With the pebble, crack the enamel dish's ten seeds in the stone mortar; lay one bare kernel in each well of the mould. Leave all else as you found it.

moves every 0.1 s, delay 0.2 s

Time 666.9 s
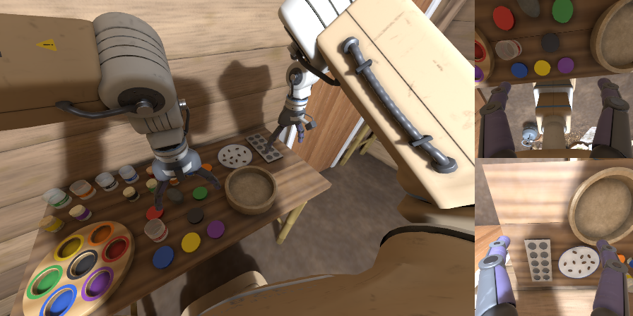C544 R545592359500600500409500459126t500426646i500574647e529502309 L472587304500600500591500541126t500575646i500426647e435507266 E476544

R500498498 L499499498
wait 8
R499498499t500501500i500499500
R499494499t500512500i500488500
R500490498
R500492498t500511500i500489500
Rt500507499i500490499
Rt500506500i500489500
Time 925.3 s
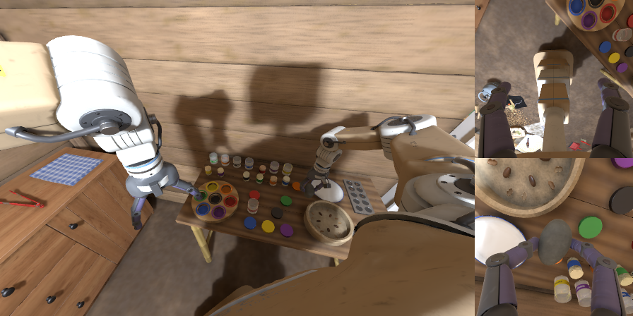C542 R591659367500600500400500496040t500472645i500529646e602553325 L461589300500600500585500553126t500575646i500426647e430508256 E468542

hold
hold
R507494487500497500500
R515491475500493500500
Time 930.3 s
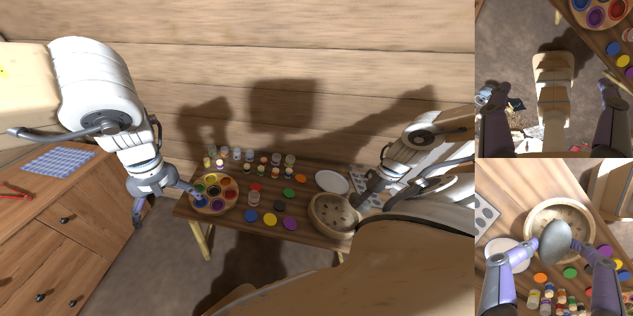C542 R615627331500600500417500445040t500472645i500529646e622514294 L461589300500600500585500553126t500575646i500426647e430508256 E468542

R496498497
R497497497
R499508498
R500560500
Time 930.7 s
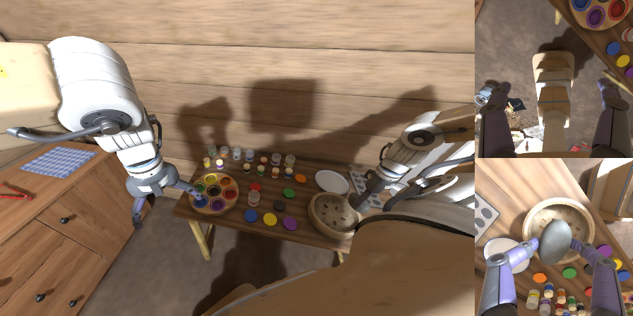C542 R614627330500600500417500445040t500472645i500529646e622514294 L461589300500600500585500553126t500575646i500426647e430508256 E468542

R500612500
R500555498
R500435498
R489401501502507500500i500455474
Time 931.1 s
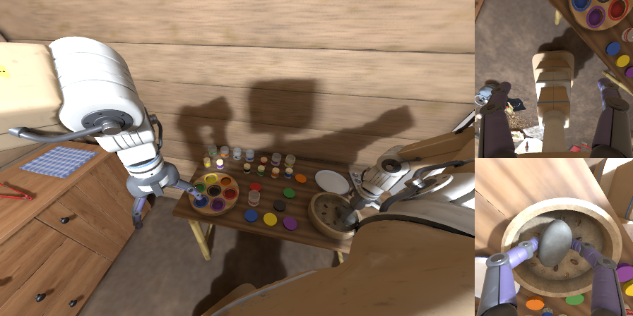C542 R614656330499600499417498445035t500473645i500525644e622534304 L461589301500600500585500553126t500575646i500426647e430508256 E468542

R471450508501520500500
R458505520499530500500
R454525527499535500500
R455526526500535500500
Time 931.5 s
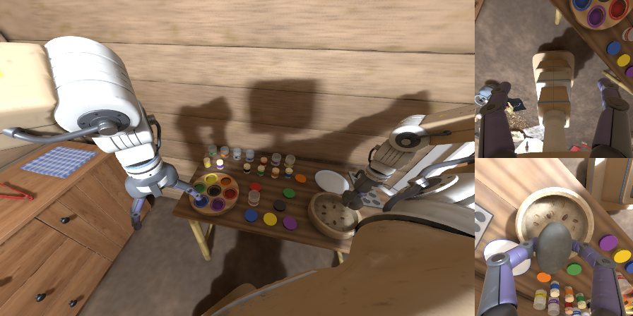C542 R607631334500600501407500462035t500473645i500525645e623518298 L461589301500600500585500553126t500575646i500426647e430508258 E468542

R454523523501534501500
R461517516501528500500
R480506506500514500500
R494499501
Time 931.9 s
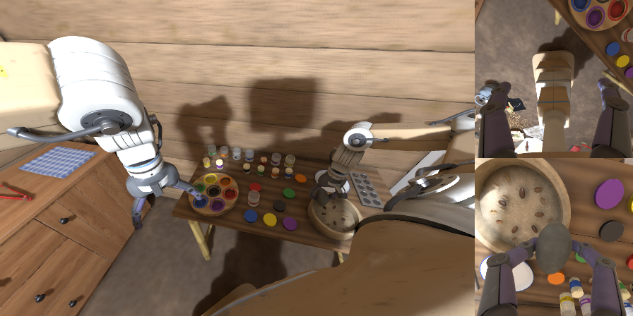C542 R587643344499600500401499513035t500473645i500525645e619542309 L461589300500600500585500553126t500575646i500426647e430508256 E468542

R500498499501500500500
R501498499501500500500
hold
hold
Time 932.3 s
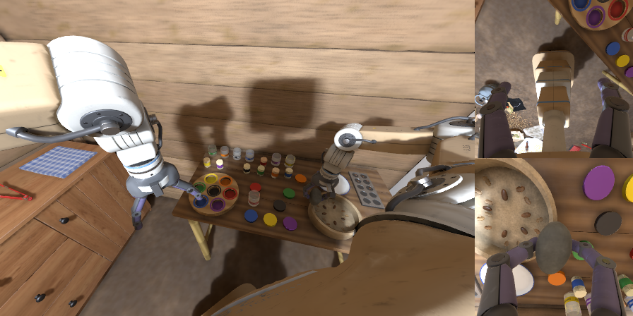C542 R584644346500600500402500520035t500473645i500525645e617548312 L461589300500600500585500553126t500575646i500426647e430508256 E468542

hold
hold
hold
hold
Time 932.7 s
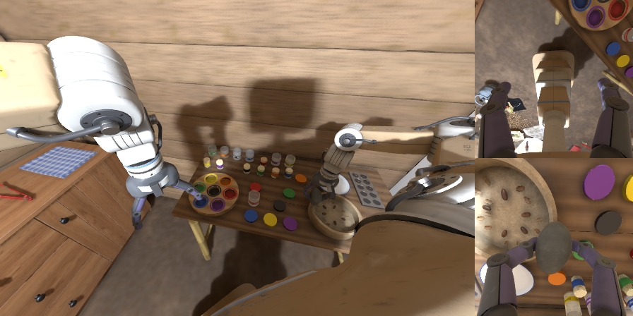C542 R584644346500600500402500520035t500473645i500525645e617548312 L461589300500600500585500553126t500575646i500426647e430508256 E468542

hold
hold
hold
hold
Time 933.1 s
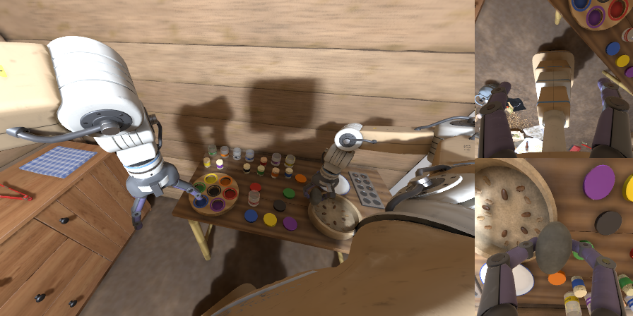C542 R584644346500600500402500520035t500473645i500525645e617548312 L461589300500600500585500553126t500575646i500426647e430508256 E468542

hold
R503494510500499500500
R507492523500497500500
R511499536500495500500
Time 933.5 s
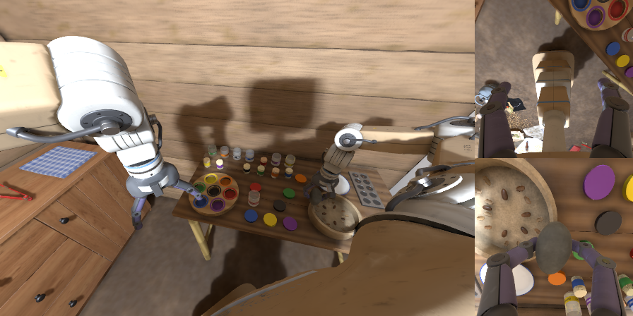C542 R585644347500600500402500520035t500473645i500525645e617548312 L461589300500600500585500553126t500575646i500426647e430508256 E468542

R513510542500493500500
R510524534500493499500
R507535523501493499500
R504536511t500534485i500456475 L499499497
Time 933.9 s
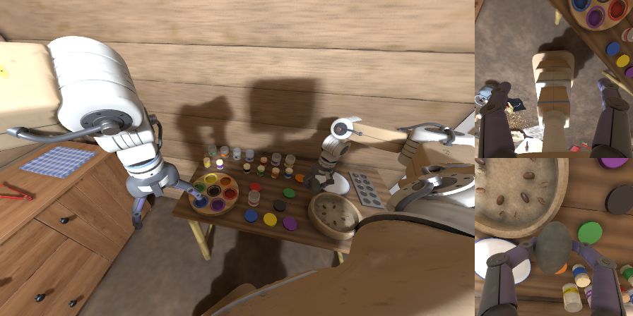C542 R589647363499600499401499512035t500473645i500525645e611556317 L461589300500600500585500553126t500575646i500426647e430508256 E468542

R502531503501498499500
R500523499
R500516498t500526490i500464484
R500508498t500509498i500487497
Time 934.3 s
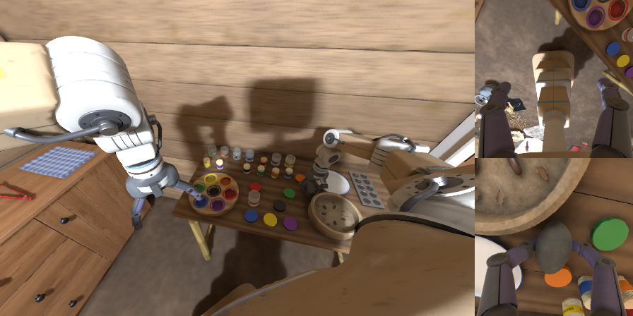C542 R591662368499600499400499506035t500473645i500525645e601566321 L461589300500600500585500553126t500575646i500426647e430508256 E468542

Rt500499500i500501500
Rt500497500i500503500
Rt500495500i500505500
Rt500491500i500509501
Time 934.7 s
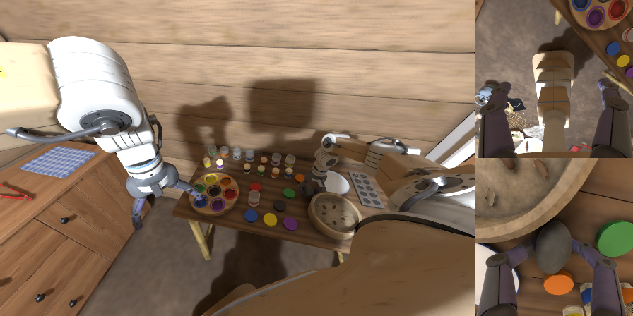C542 R591665368499600500400499506039t500471646i500527645e599569322 L461589300500600500585500553126t500575646i500426647e430508256 E468542

Rt500490500i500509501
Rt500491500i500507501
Rt500494501
Rt500500501i500503501
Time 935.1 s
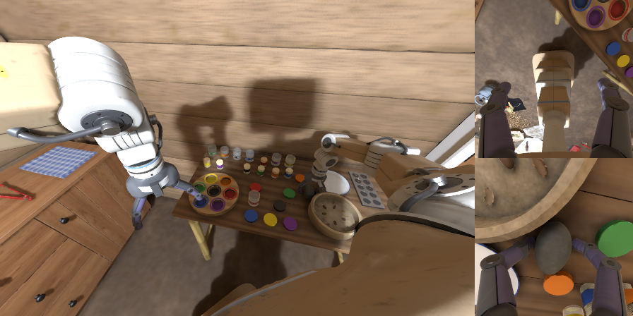C542 R591666368500600500400500506055t500462645i500534646e598569322 L461589300500600500585500553126t500575646i500426647e430508256 E468542

R499496498t500502500i500503501
R499489497t500503500i500497501
R500483496t500507499i500489499
R500486496t500501500i500501500
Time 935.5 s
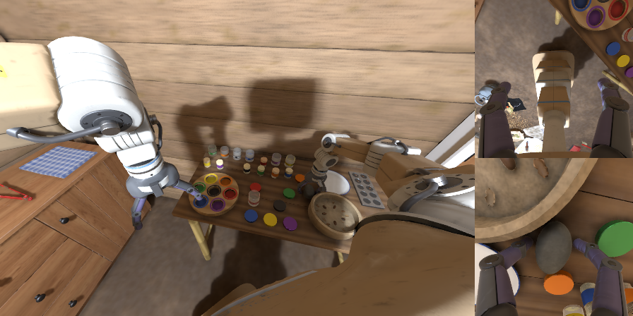C542 R591665368500600500400500506060t500461646i500537647e599569322 L461589300500600500585500553126t500575646i500426647e430508256 E468542

Ri500503500
hold
Rt500505500i500495500
Rt500505500i500495500
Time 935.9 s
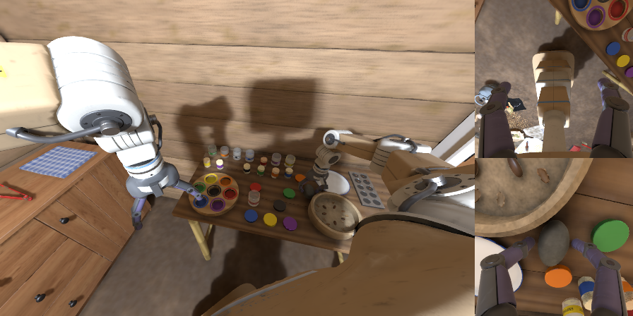C542 R591661368500600500400500506056t500463646i500535647e601566321 L461589300500600500585500553126t500575646i500426647e430508256 E468542

Rt500505500
Rt500505500i500495500
Rt500505500i500495500
Rt500500501i500495500
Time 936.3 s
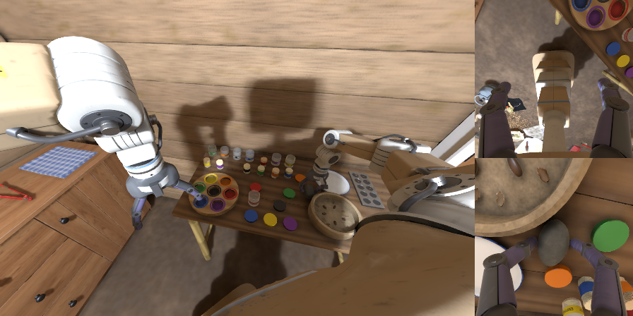C542 R591661368500600500400500506047t500468646i500531647e601566321 L461589300500600500585500553126t500575646i500426647e430508256 E468542

Rt500506499i500491498
Rt500520494i500472490
Rt500533486i500456478
Rt500536484i500452473
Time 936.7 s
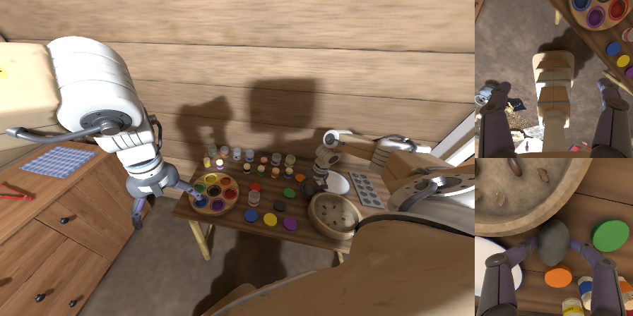C542 R591661368500600500400500506043t500469646i500528647e601566321 L461589300500600500585500553126t500575646i500426647e430508256 E468542

Rt500536484i500451473
Rt500535484
hold
hold
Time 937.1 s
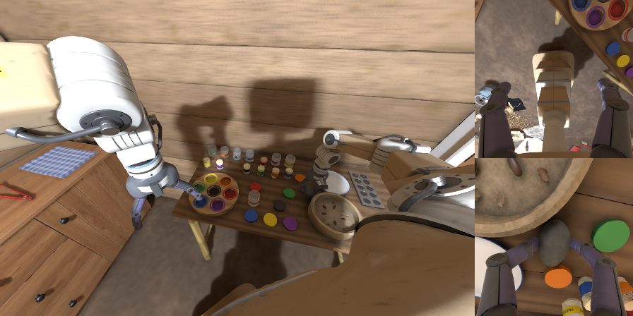C542 R591661367500600500400500506039t500472645i500528646e601566321 L461589300500600500585500553126t500575646i500426647e430508256 E468542

hold
hold
hold
R499497498
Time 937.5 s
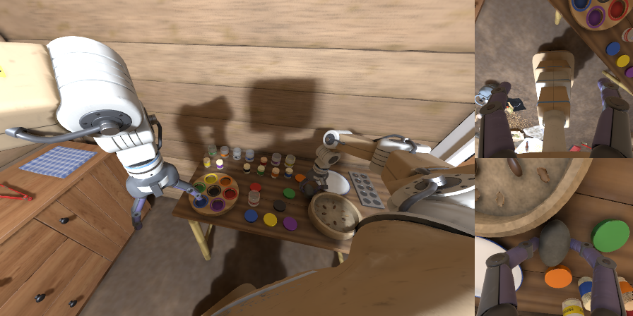C542 R591661367500600500400500506039t500472645i500528646e601566321 L461589300500600500585500553126t500575646i500426647e430508256 E468542

hold
hold
hold
hold
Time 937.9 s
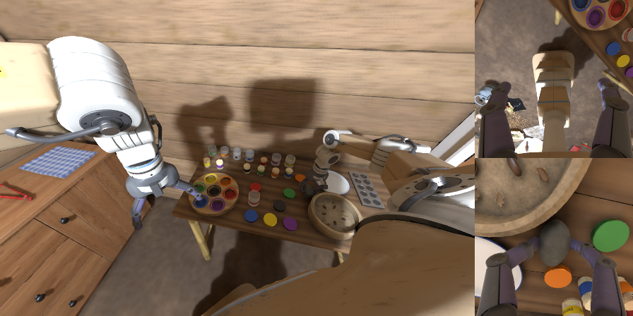C542 R591661367500600500400500506039t500472645i500528646e601566321 L461589300500600500585500553126t500575646i500426647e430508256 E468542

R500483498
R500466497501499500500
R502451493501496500500
R504442488500494500500
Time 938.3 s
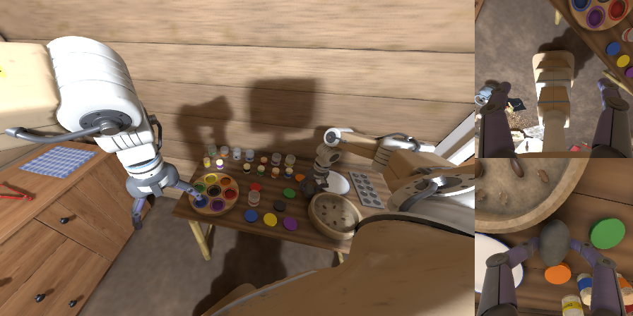C542 R591657367500600500400500506039t500472645i500528646e602565321 L461589300500600500585500553126t500575646i500426647e430508256 E468542

R510443478499492500500
R515450467499490500500
R518464461500491500500
R518479461500493501500e520458473
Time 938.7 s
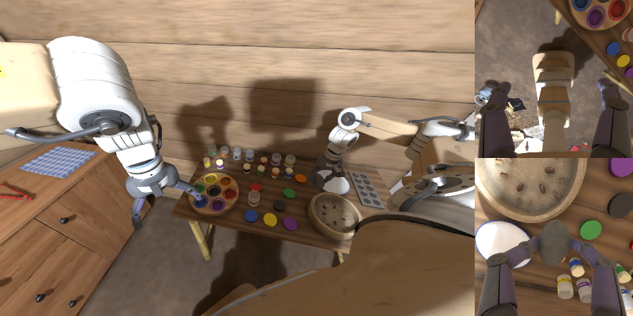C542 R593637363500600501400500498039t500472645i500528646e613552316 L461589300500600500585500553126t500575646i500426647e430508256 E468542

R515489465499495501500
R510495474499497501500
R506497485
hold
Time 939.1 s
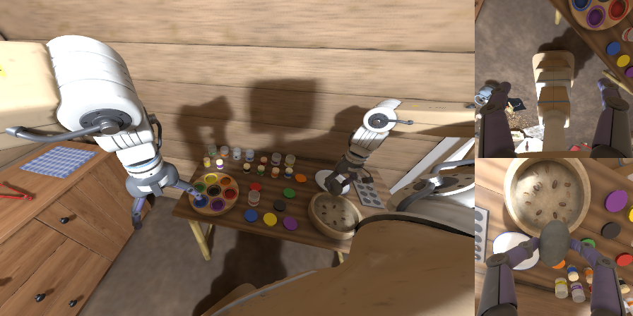C542 R601627347500600501401500486039t500472645i500528646e622533304 L461589300500600500585500553126t500575646i500426647e430508257 E468542

hold
hold
hold
hold
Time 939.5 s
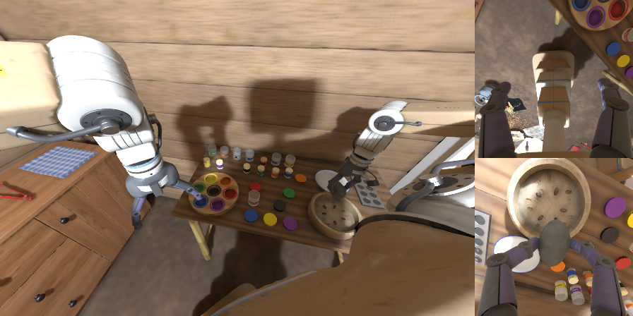C542 R602626344500600500401500485039t500472645i500528646e623530302 L461589300500600500585500553126t500575646i500426647e430508256 E468542

R500498498
hold
hold
hold
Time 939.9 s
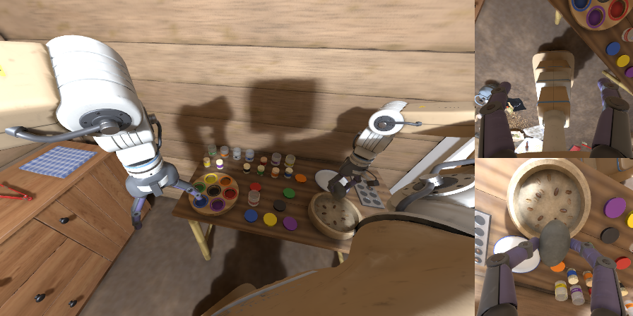C542 R602627344500600500401500485039t500472645i500528646e623530302 L461589300500600500585500553126t500575646i500426647e430508256 E468542

hold
hold
hold
hold
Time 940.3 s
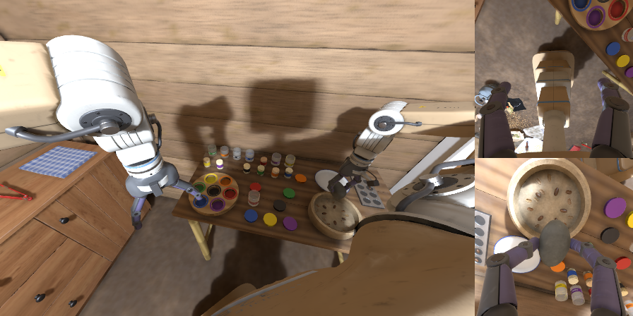C542 R602627344500600500401500485039t500472645i500528646e623530302 L461589300500600500585500553126t500575646i500426647e430508256 E468542

hold
hold
hold
hold
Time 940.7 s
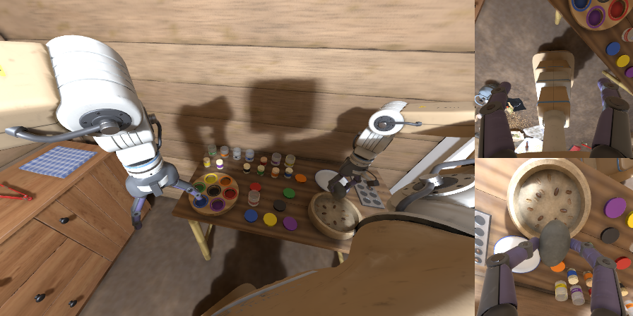C542 R602627344500600500401500485039t500472645i500528646e623530302 L461589300500600500585500553126t500575646i500426647e430508256 E468542

hold
hold
R500498499500490500500
R500498499500482500500
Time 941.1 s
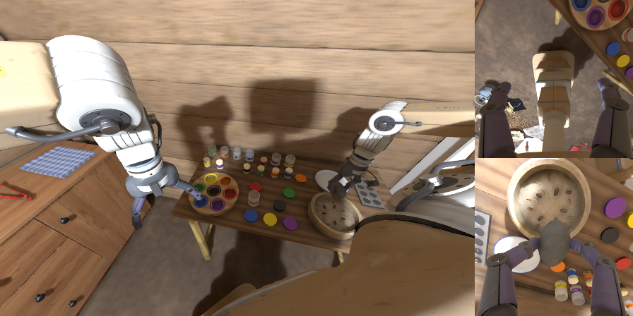C542 R602627344500600500401500485039t500472645i500528646e623530302 L461589300500600500585500553126t500575646i500426647e430508256 E468542

R500498498500487500500
R500509498
R499565500
R499612500
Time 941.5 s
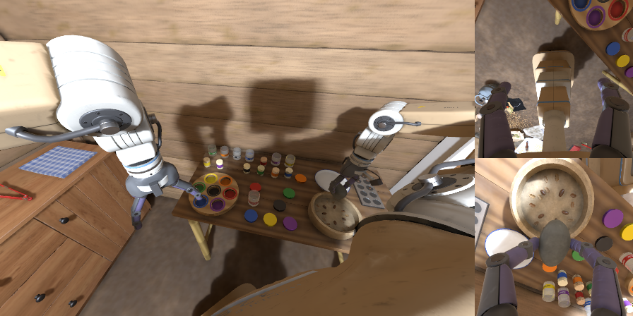C542 R602627345499600500405499468039t500472645i500528646e623530302 L461589300500600500585500553126t500575646i500426647e430508256 E468542

R500533498
R499417497501501499500
R486416496502512499500t500532486
R470482497501526499500
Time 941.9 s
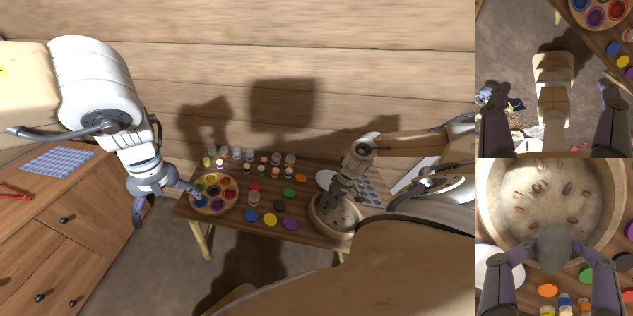C542 R602651345499600499405499468036t500474645i500526645e619543308 L461589300500600500585500553126t500575646i500426647e430508255 E468542

R460528503499533500500
R460537505499534501500
R473524502500523501500
R490505498501508500500
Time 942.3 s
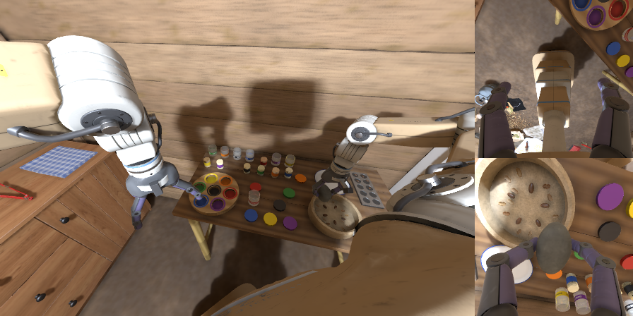C542 R589640346500600500400500506036t500474645i500526645e620541309 L461589301500600500585500553126t500575646i500426647e430508257 E468542

hold
hold
hold
hold
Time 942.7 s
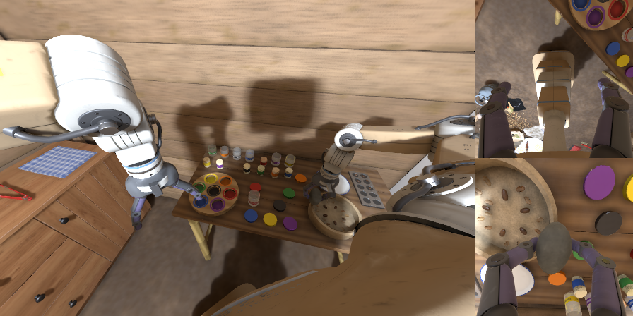C542 R584644346500600500402500520036t500474645i500526645e617547312 L461589300500600500585500553126t500575646i500426647e430508256 E468542

hold
hold
hold
hold
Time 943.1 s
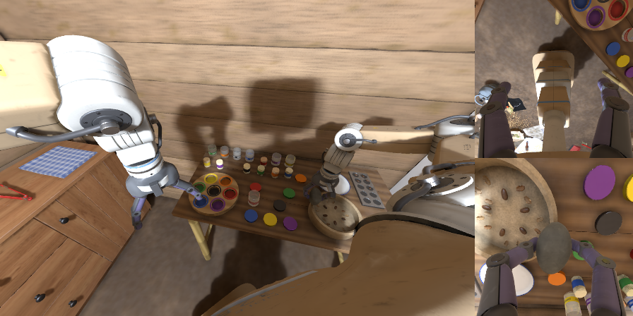C542 R584644346500600500402500520036t500474645i500526645e617547312 L461589300500600500585500553126t500575646i500426647e430508256 E468542

hold
hold
hold
R503494510
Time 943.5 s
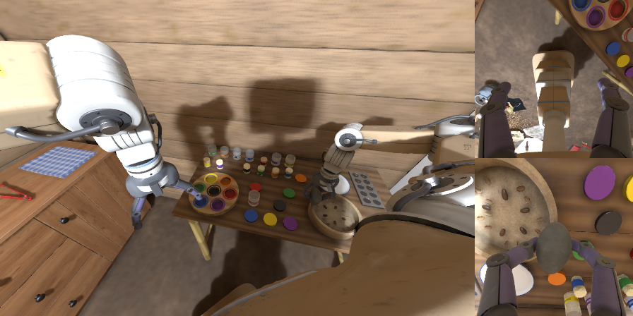C542 R584644346500600500402500520036t500474645i500526645e617547312 L461589300500600500585500553126t500575646i500426647e430508256 E468542

R507492523500498500500
R510499535500496500500
R512509541500495500500
R511523535500495500500
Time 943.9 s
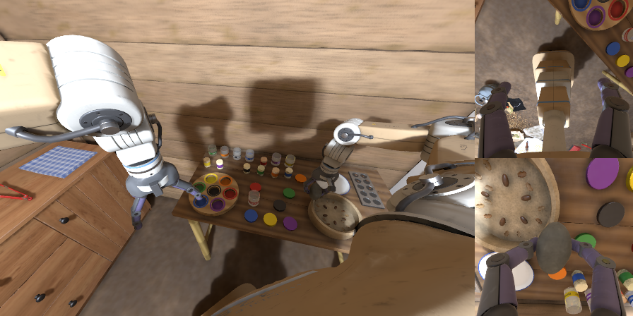C542 R587643353500600500402500518036t500474645i500526645e616549314 L461589300500600500585500553126t500575646i500426647e430508256 E468542

R508534524501495499500
R504535512
R501530503
R500523499501499499500
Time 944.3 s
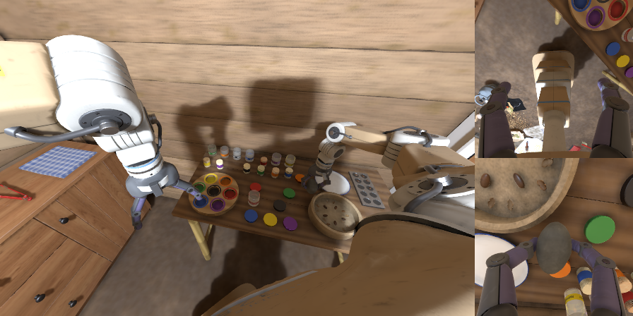C542 R591655367499600499401499511036t500474645i500526645e605560320 L461589300500600500585500553126t500575646i500426647e430508256 E468542

R500515498t500525491i500463483
R500507498t500509498i500486497
Rt500499500i500501500
Rt500497500i500503500
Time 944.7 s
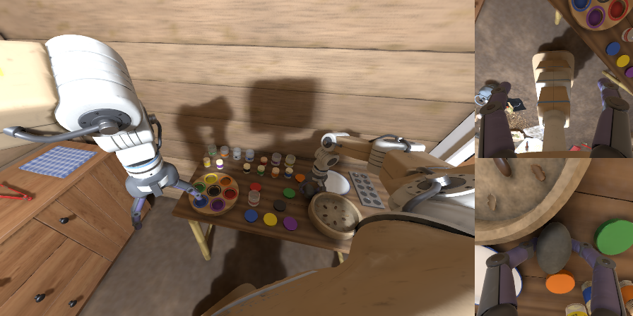C542 R591665367500600500400500510036t500473645i500526645e600567322 L461589300500600500585500553126t500575646i500426647e430508256 E468542

Rt500495500i500504500
Rt500490501i500508500
Rt500492501i500508500
Ri500506500
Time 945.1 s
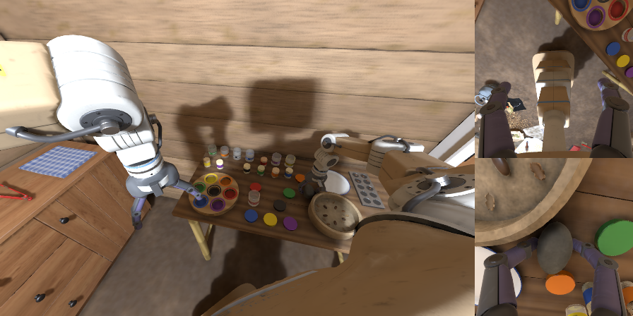C542 R591665368500600500400500510044t500470645i500530646e600567322 L461589300500600500585500553126t500575646i500426647e430508256 E468542

hold
hold
R500497498
R500490499
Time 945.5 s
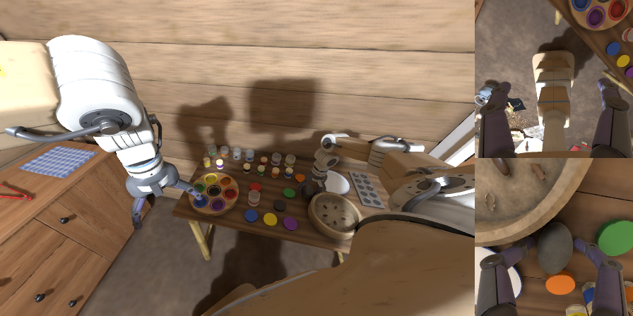C542 R591665368500600500400500510057t500463646i500537646e600567322 L461589300500600500585500553126t500575646i500426647e430508256 E468542

R499484499
R499488498
hold
hold
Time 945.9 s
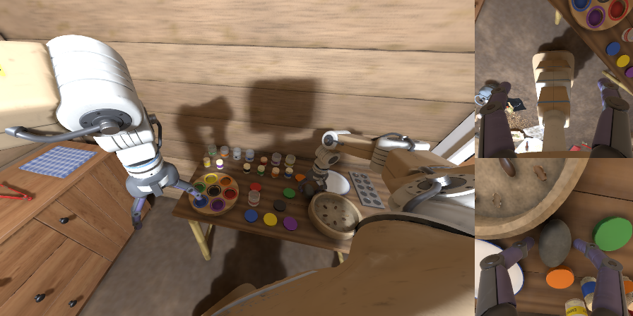C542 R591662368500600500400500509057t500463646i500537646e601565322 L461589300500600500585500553126t500575646i500426647e430508256 E468542

Rt500505500i500495500
hold
Rt500505500
Rt500505500i500495500
